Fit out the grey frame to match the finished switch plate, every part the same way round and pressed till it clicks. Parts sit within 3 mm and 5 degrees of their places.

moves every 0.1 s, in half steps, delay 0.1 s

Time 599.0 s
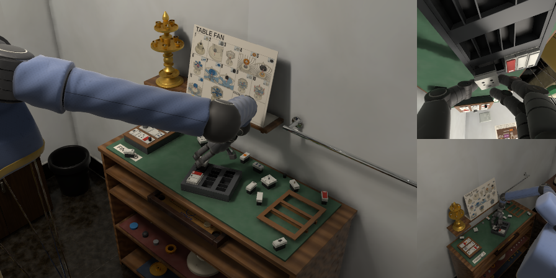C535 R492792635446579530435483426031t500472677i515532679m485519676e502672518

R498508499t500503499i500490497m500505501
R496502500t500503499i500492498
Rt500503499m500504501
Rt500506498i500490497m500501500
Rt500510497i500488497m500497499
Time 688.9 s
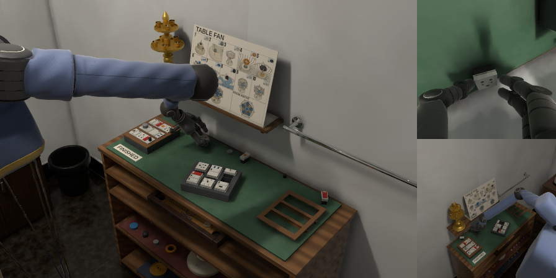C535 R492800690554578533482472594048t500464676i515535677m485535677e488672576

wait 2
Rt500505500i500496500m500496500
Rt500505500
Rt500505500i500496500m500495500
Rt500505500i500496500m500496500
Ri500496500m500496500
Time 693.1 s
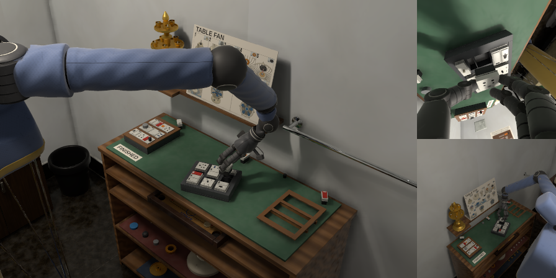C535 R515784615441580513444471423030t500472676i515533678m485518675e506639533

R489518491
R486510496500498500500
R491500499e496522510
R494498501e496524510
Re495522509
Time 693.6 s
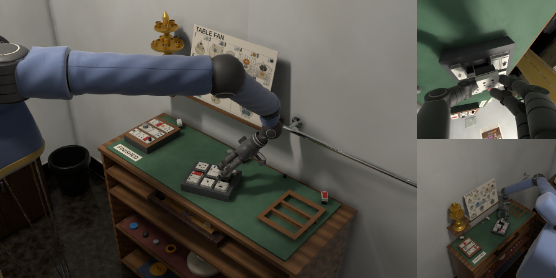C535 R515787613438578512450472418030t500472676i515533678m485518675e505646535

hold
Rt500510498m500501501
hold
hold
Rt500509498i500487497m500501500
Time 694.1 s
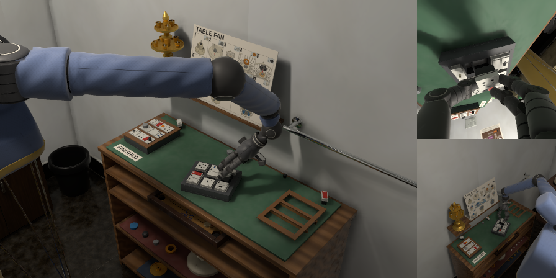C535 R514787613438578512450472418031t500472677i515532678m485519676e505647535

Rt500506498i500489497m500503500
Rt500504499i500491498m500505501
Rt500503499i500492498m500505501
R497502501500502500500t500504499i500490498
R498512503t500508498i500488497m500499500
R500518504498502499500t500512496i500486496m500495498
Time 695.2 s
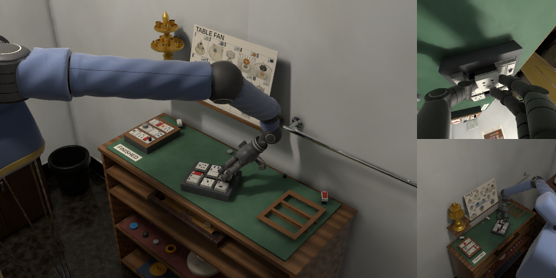C535 R515793614439578512448472419031t500472677i515532678m485518676e504652537

Rt500508498i500488498
Rt500506499i500489498m500503501
Rt500505499i500490498m500504501
Rt500504499i500491498m500504501
Rt500503499i500493498m500504501
hold
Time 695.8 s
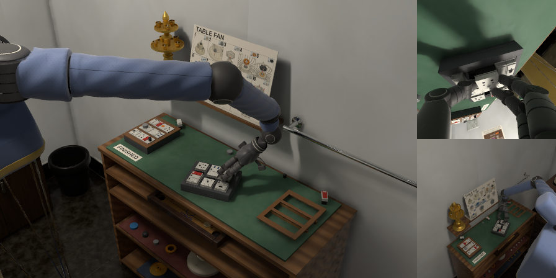C535 R515793614439578512448472419034t500471677i515532679m485523677e504652537

Rt500504499m500501500
Rt500507498i500490498m500498499
Rt500510497i500487497m500496499
Rt500511497m500495499
Rt500508498i500490498m500497500
Rt500502499i500496499m500501500
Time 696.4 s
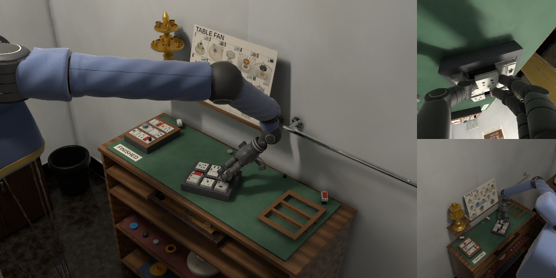C535 R515793614439578512448472419032t500471677i515532678m485521677e504652537

Rt500498500i500501500m500504500
Rt500497500i500502500m500506500
Rt500496500i500503500m500506500
Rt500496500i500504500m500506501
R497496498t500494500m500508501
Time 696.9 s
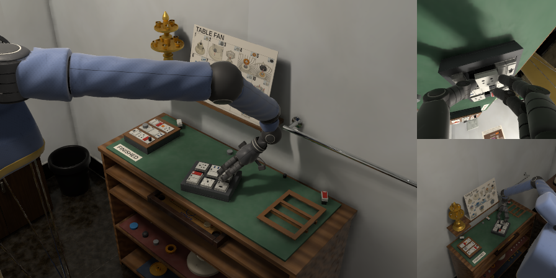C535 R515793614439578512448472419041t500467677i515535679m485526677e504652537

Rt500496500i500500499m500508501
Rt500496500
R497496501i500499500
Rt500496500
hold
R497494501
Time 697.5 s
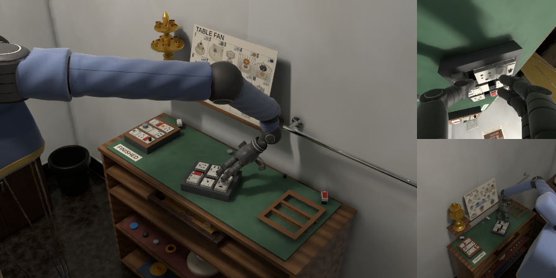C535 R515793614439578512448472419048t500465676i515536678m485535678e504652537

R497478501499498497500t500496501
R495464497499496490500t500496501
R488464485493486470500t500499500
R479472473487476452500t500501500
R477480469482470442500t500502500
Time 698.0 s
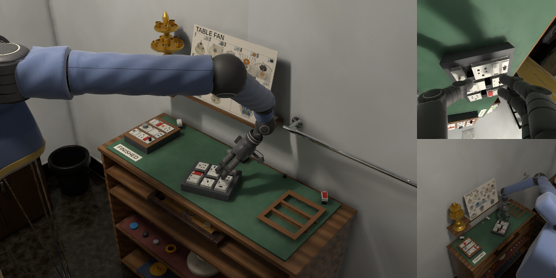C535 R513787611455589503451478415051t500461677i515536678m485535678e506640531

R476494466476466436500
R478508470476468443500e496474545
R486522484487480468500e498516529
R496532495495492490500e499548509
R499534497498498496500e498554499
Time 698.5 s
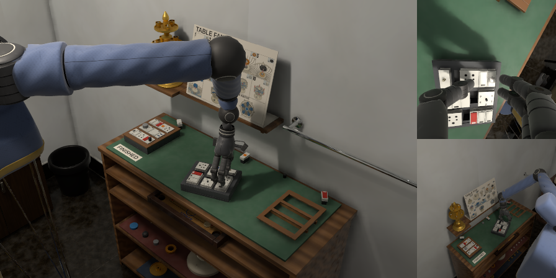C535 R511790605493599485463483409050t500463677i515536678m485535678e506633535

R498532496e498552499
R496530495
R495534492t500496502
R495534490t500494503
R493526489t500491504
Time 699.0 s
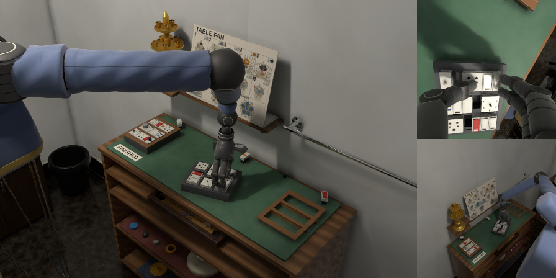C535 R512793606496599488463487408043t500470674i515536678m485535678e506641532

R492514486t500489505
R492502486t500488505
R495494490t500488504
R496490495t500490503
R497492498
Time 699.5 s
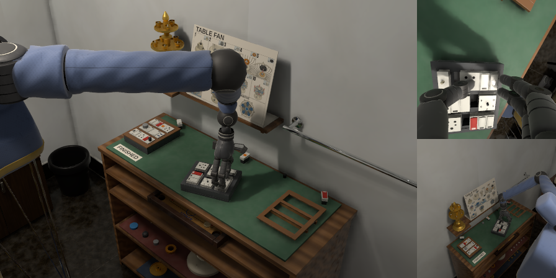C535 R511792604494599486463485408052t500461678i515536678m485535678e506640531

hold
Rt500497500
Rt500498500
R500492500t500493499i500506500m500507500
R506478499t500493499
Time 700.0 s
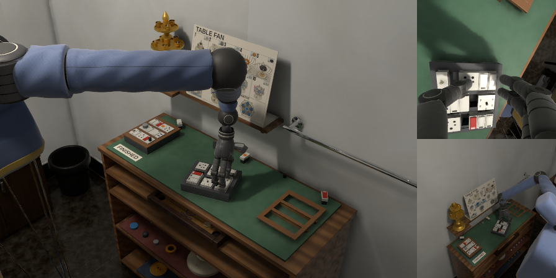C535 R511792604494599484463483409055t500458678i515536678m485535678e506640532

R525470494500496496500t500498499
R561476488503488488500t500503499e501500475
R594486481504482479500e502522459
R609492476505476470500e502526459
R615496477503472464500e501510468
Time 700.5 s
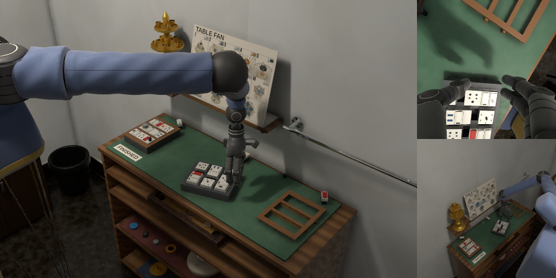C535 R528787601507599486471489405063t500456677i515541678m485541678e506639526

R617498478502468459500t500501500
R615498477500466455500e500518462
R617496478497466451500e499526460
R616500475496468450500e496540460
R616500475493470454500e496538469
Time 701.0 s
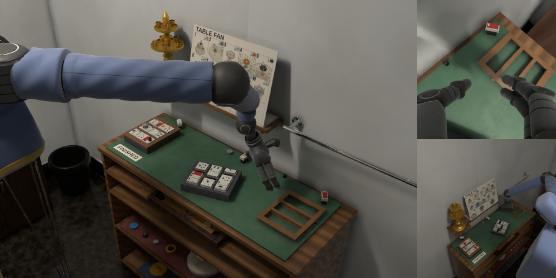C535 R562787596547588493498494400062t500457677i515541678m485541678e506642516

R614500476491472457500e496534476
R607504479491478461500e496538483
R595510483494482468500e495540492
R576514491496488476500e494546499
R554518493498492485500e494542506
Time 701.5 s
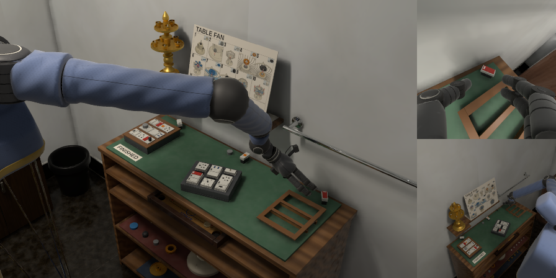C535 R594789590574567499515482403062t500457677i515542678m485542678e505653510

R533518497499494490500
R519510500
R507504500
R500500500501500498500
R497498501
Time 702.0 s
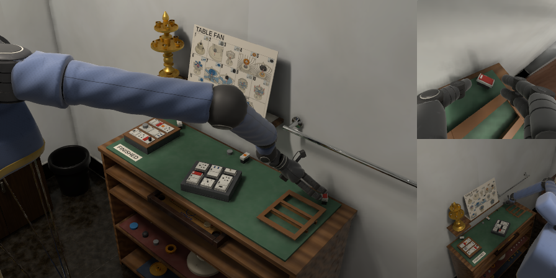C535 R600792589577564500516481403062t500457677i515542678m485542678e505656512

hold
hold
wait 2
R509504501t500505500i500495500m500495501
R521512501
R528522501500502500500t500501500i500499500m500499500
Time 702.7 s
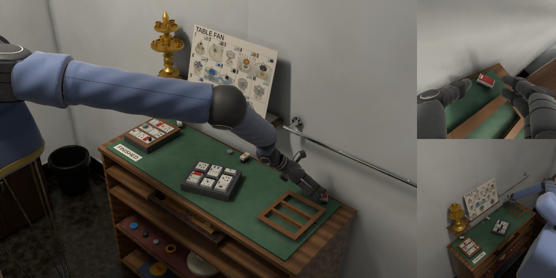C535 R601793590577564501516481403061t500458677i515541678m485541678e505657513

R531526500t500505499i500496499m500497499
R523520500t500501500i500499500m500499500
R513508501
R506500499
hold
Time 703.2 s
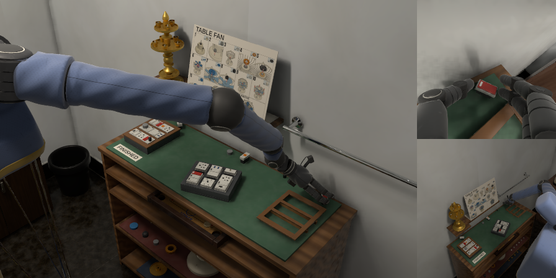C535 R608800590577564500515481403053t500462677i515537678m485537678e504663519

hold
R496496500
Rt500505500i500495500m500495500
Rm500494500
Rt500505500i500495500m500494500
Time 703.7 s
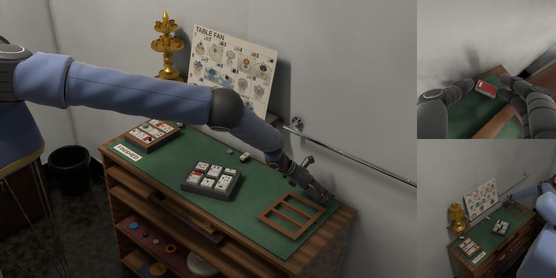C535 R608800590577564500515481403046t500465677i515534678m485534678e504663520

Rt500505500i500495500m500494500
Rt500502500i500499500m500499500
Rt500505499i500497499m500496499
Rt500510497i500494498m500491497
Rt500514495i500491497m500488496
Rt500512496
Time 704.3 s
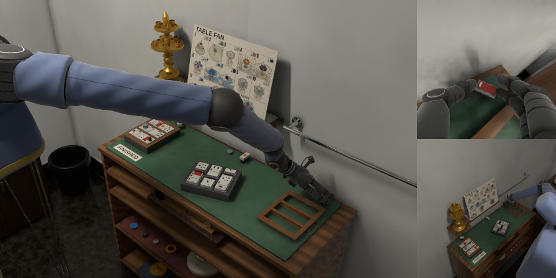C535 R608800590577564500515481403037t500469676i515527677m485532678e504663519

Rt500512497i500494499m500485496
hold
Rm500484496
R496494500m500483496
R484484499
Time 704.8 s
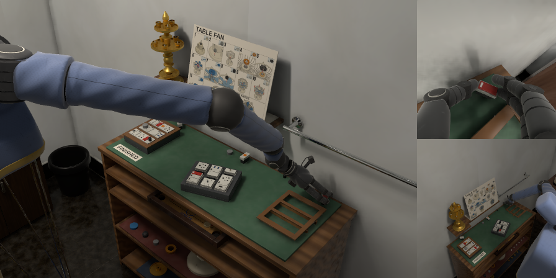C535 R608800590577564500515481403032t500472676i515520675m485533678e504663519

R468472499503502499500
R449456499522514502500
R435446502544528508500
R435450502561540512500
R437460506573550515500
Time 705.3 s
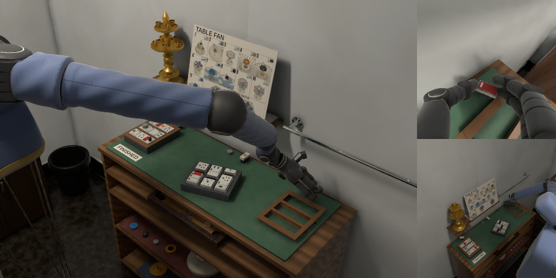C535 R597790590574567504501504400032t500472676i515520675m485533679e504658507

R442470511574554517500
R445476513575554520500
R447482514573556522500
R448488512571556525500e486516454
R450492516570556527500e488512459
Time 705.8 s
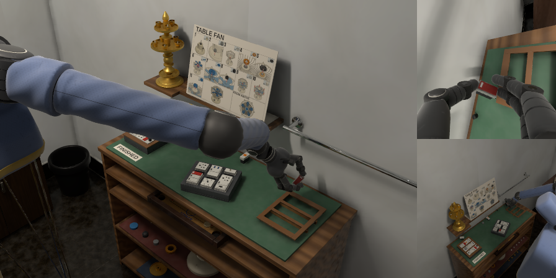C535 R580784594566573517445562445032t500472676i515520675m485533679e500661484

R453494515569558529500
R453496515567558532500
R456496515564558533500
R456496515564560537500
R456496515563560539500
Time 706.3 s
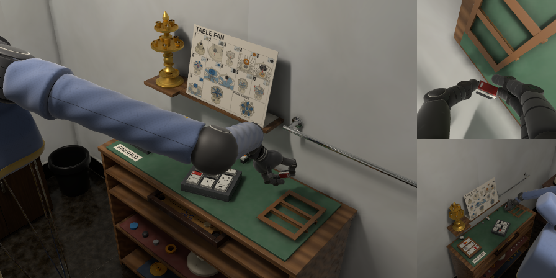C535 R569784598557576530418555518032t500472676i515520675m485533679e497665476

R457496513560560540500e488510474
R457496513558560543500e490506478
R457496513554558545500
R456496515555560548500
R457498513554560550500
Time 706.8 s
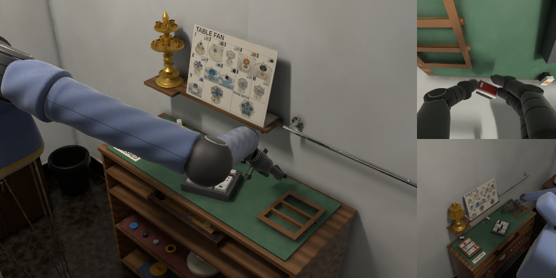C535 R557784602547578543437495577032t500472676i515520675m485533679e494667468

R457498513551560550500
R456496515549560554500
R454496517548558556500
R453498515547558557500e489512484
R453498515543558560500e491510488
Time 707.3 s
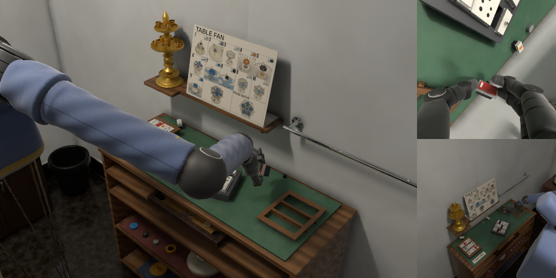C535 R545784606536575556504439579032t500472676i515520675m485533679e490671462

R453498515542556561500
R449498518541556563500
R445498517537554565500
R441496520536552567500
R441498520533550565500
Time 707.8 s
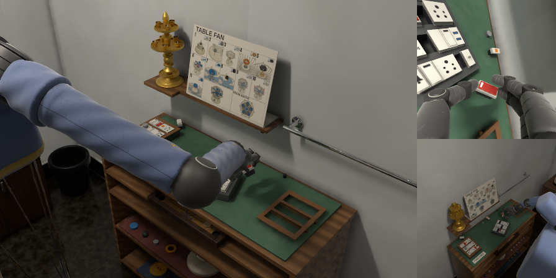C535 R532784611525570567575442533032t500472676i515520675m485533679e487675458

R442498521529544560500e491516495
R446502523523534550500
R456504525516526536500
R467508522509514520500
R484506518
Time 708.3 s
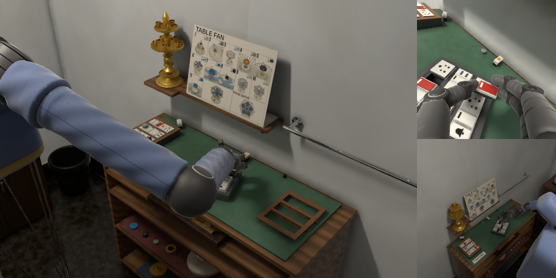C535 R518785618518564574598480493032t500472676i515520675m485533679e484680456

R493504512
hold
R497498501m500482495
hold
R497498501
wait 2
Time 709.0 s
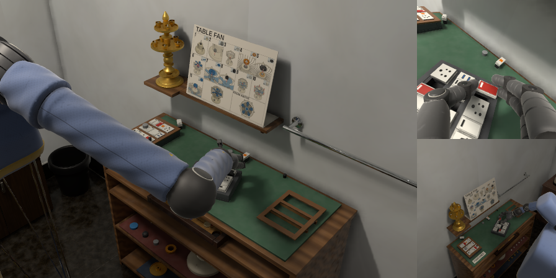C535 R517787620518564575598481493032t500472676i515520675m485533679e484683458

hold
R496506500499504497500
R493516500498506496500
R491520499498504496500
R496516500
R498512499
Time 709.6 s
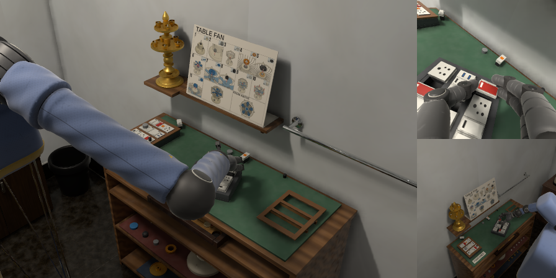C535 R516790620521564574597479490032t500472676i515520675m485533679e483686459

R498508499
hold
hold
hold
Rt500505499m500491498
R497498501t500499500m500499500
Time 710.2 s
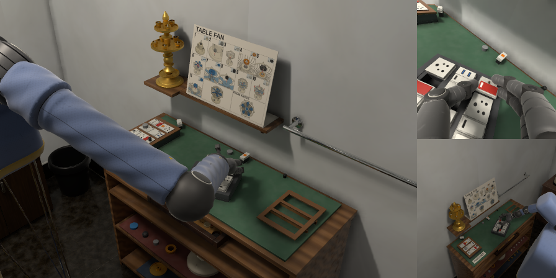C535 R516793620521564573597479490032t500472676i515520675m485533678e483687459

Rt500499500i500502500m500501500
Rt500498500i500503500m500503500
Rt500497500i500505500m500504500
Rt500493500i500511501m500506499
Rt500491500i500512502m500504499
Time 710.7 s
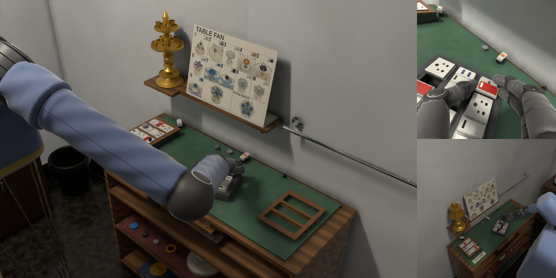C535 R516793620521564573597479490037t500470676i515522675m485536679e483687460

Rt500491501i500510502m500500499
Rt500491501m500497500
Rt500490501i500503501
hold
Rt500491502
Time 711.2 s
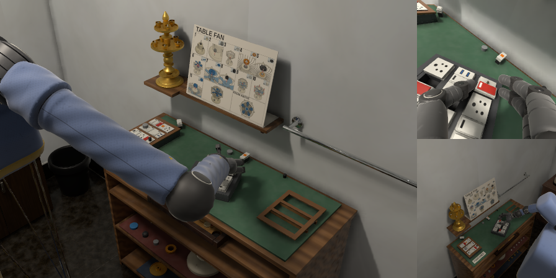C535 R517793620522564574597479490049t500464675i515535678m485537678e483687459

R493488500t500492502i500501500
R494472501498500499500t500492502
R497462505486490492500
R504464509469470478500t500503500
R508470514455458470500t500506499
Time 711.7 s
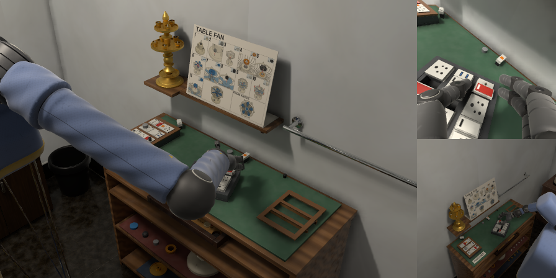C535 R516788620521567572597476494058t500456677i515536678m485536678e484685460

R510480518451452469500t500506499
R508486521451448472500
R508488521451444477500t500502500
R511490521451440481500
R511494523448436485500
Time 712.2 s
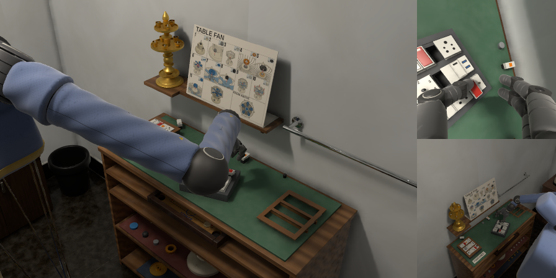C535 R519784625513589544574462556052t500462677i515536678m485536678e495681485

R510506522449432487500
R508518517459444491500
R506530506476470497500e507502577
R504536498489488498500e500508535
R502544497e495516516
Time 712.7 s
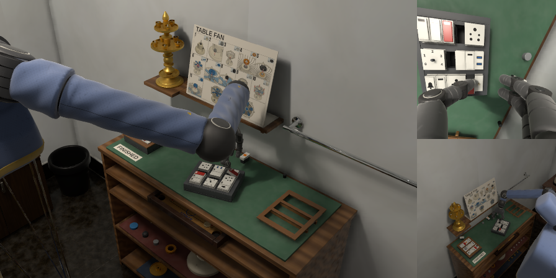C535 R520787629506598517539482590049t500464676i515536678m485536678e499680509

R504554498t500497502
R504560500t500494503
R505562503t500492505
R505560503t500490507
R502504504500500500500t500487508i500501500m500501500
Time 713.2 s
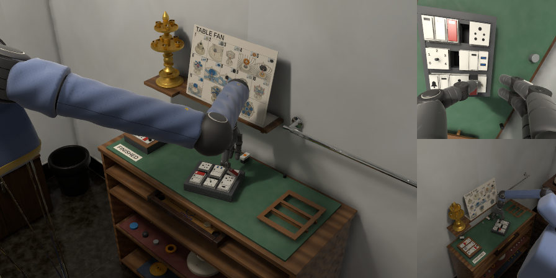C535 R520789628505599512538487592045t500469671i515536678m485536678e499680515

R502504504500500500500t500486508
Rt500486505
R497514493
hold
Rt500491502
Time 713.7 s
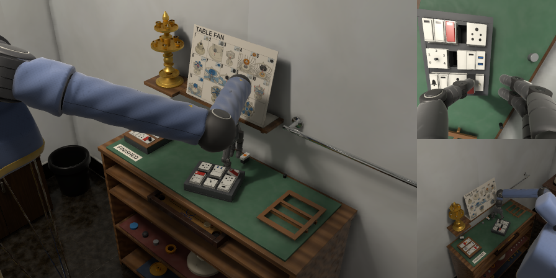C535 R521787630504600509539491592053t500462678i515537678m485537678e499679518

R497514493
R498512496t500490501
hold
R496510495t500490500
R496508495
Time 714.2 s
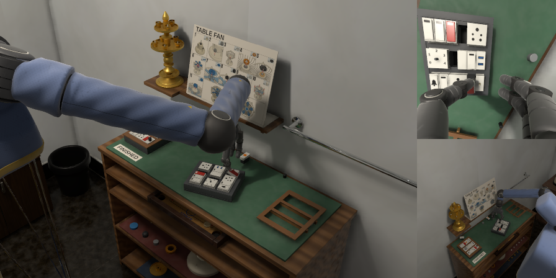C535 R520787629504599510538489592053t500461678i515537678m485537678e499679517

R498506496
R498504496t500493500
R497502498
R497500498t500494500
R497498498t500492500i500504500m500504500
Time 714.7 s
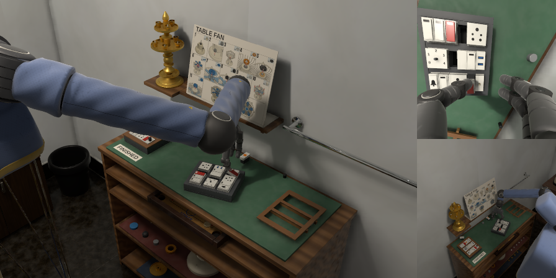C535 R520787629505599511538488592056t500458677i515537678m485537678e499679516

R497488498t500494500
R496478495500500500500t500499500m500503500
R489472479493500503500t500505500e509470501
R484480462487500506500t500506500e512460507
R486494461487500506500t500505499e510466514
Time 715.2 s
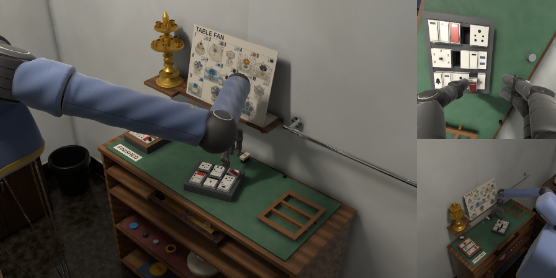C535 R519784627504600509538490592065t500453677i515540678m485540678e500676515

R488510467488500504500e508474514
R491512480493500503500e506480513
R495510492e504488512
R497506498e503490511
Re503490511
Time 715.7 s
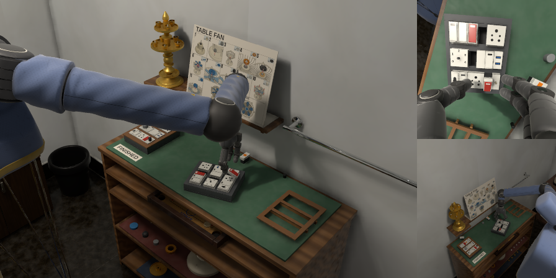C535 R517786620501600501538499592060t500458676i515540678m485540678e502669516

R496498500
hold
hold
R500488500
R503482499
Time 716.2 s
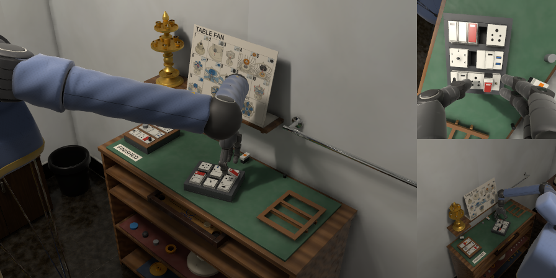C535 R517786620501600501538499592060t500458676i515540678m485540678e502667517

R508486498
R513496498
R510504499
R504508500e501498510
Re501500510
